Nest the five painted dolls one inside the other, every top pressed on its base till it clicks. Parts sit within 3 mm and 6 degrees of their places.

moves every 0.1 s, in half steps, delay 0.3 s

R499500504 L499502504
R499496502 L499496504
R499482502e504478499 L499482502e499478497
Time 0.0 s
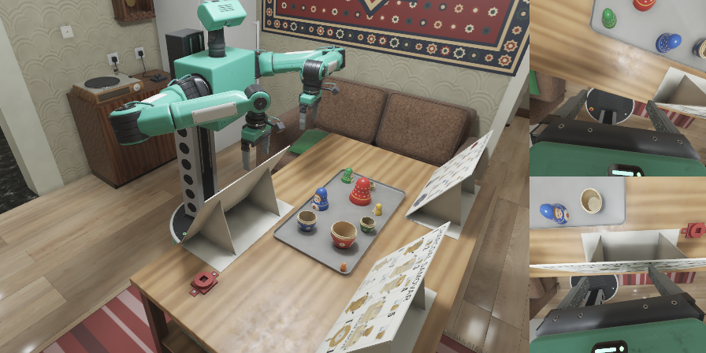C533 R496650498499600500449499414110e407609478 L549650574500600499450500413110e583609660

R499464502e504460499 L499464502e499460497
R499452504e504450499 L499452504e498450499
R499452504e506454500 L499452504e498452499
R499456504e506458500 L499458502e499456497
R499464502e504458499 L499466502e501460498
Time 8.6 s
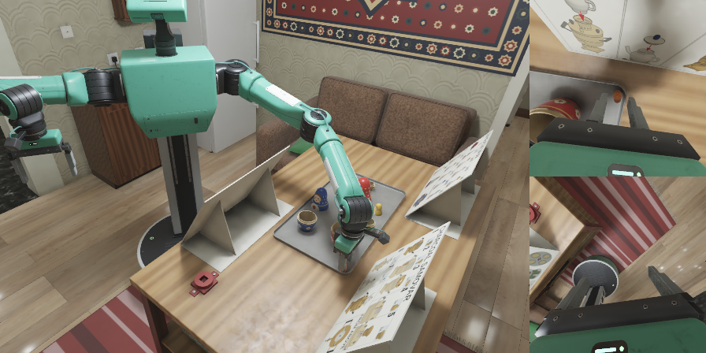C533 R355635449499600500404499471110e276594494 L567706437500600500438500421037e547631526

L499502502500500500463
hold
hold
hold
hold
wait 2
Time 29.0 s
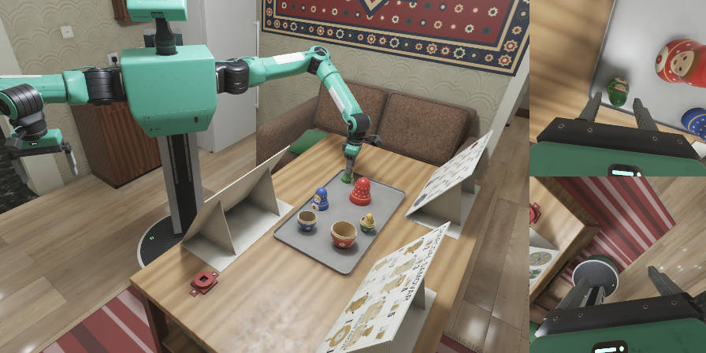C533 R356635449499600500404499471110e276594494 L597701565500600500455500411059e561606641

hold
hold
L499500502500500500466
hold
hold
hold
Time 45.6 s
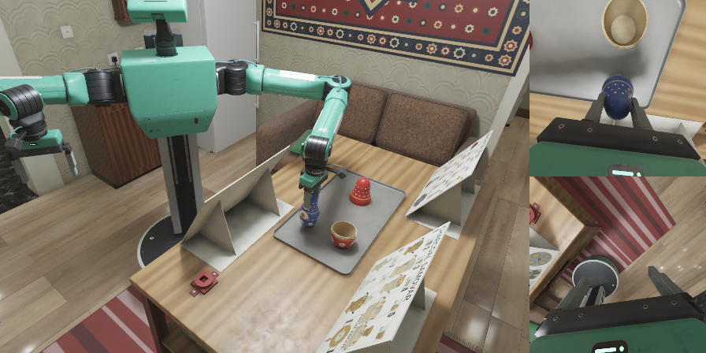C533 R356635448499600500404499471110e276594494 L545682486500600500438500421046e572617574

L581472444
L572488451
L558500463
L540510476
L524512487
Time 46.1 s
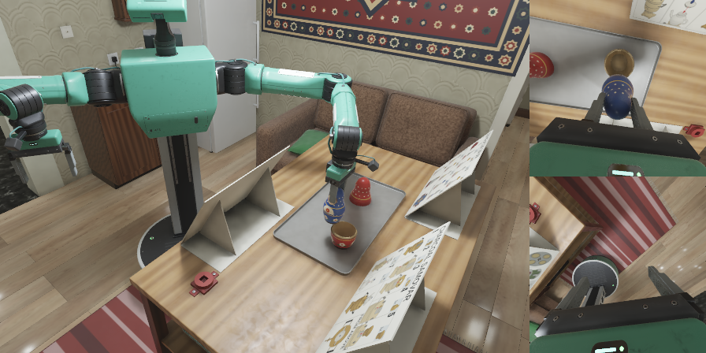C533 R356635448499600500404499471110e276594494 L566668472499600500438500421046e571612565

L510510495
hold
hold
hold
hold
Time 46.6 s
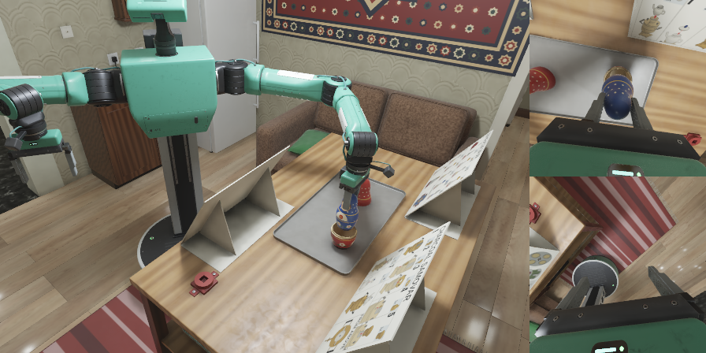C533 R356635448499600500404499471110e276594494 L572670468500600500438500421046e570613561

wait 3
L499518502
L497540501
L497560501
L499566502
L499560502
L499548502
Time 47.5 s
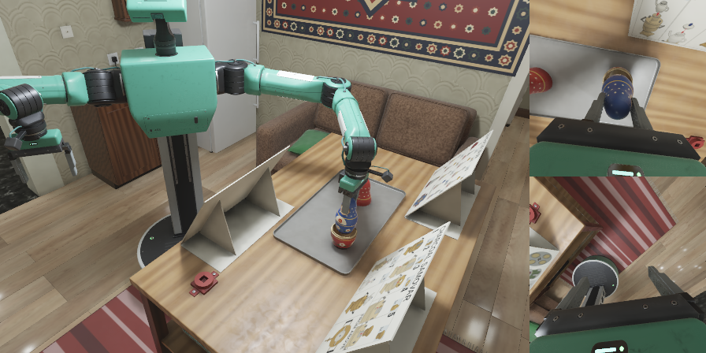C533 R355635449499600500404499471110e276594494 L572676468500600500438500421046e569614561

L497534501
L499520502
L499510502
hold
hold
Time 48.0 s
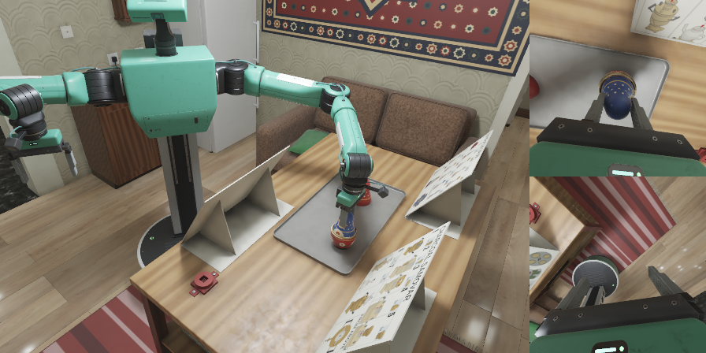C533 R355635449499600500404499471110e276594494 L572689468500600500438500421046e569619560

hold
L499502502500500500519
hold
hold
hold
hold
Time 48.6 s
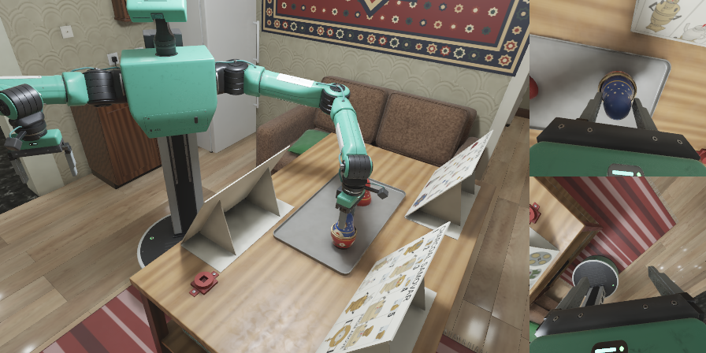C533 R355635448499600500404499471110e276594494 L572689468500600500438500421065e569620560

hold
L501482503
L502460507500500500503
L510442525e509472522
L520438545500500500504e515466543
L535452569
L542476587500500500504
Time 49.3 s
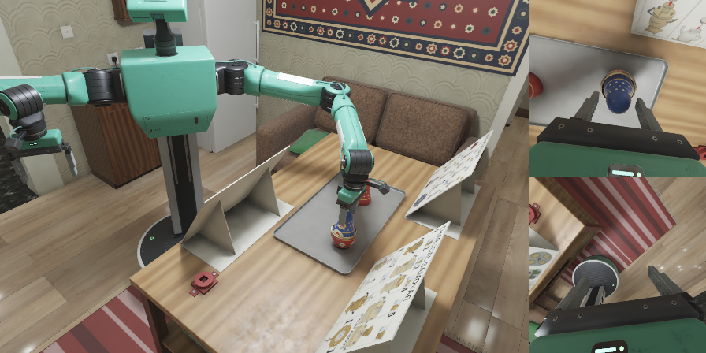C533 R355635448499600500404499471110e276594494 L573684469500600500438500421068e569618561

L547496595
L547506597500500500505
L545512596
L545514594
L545516594
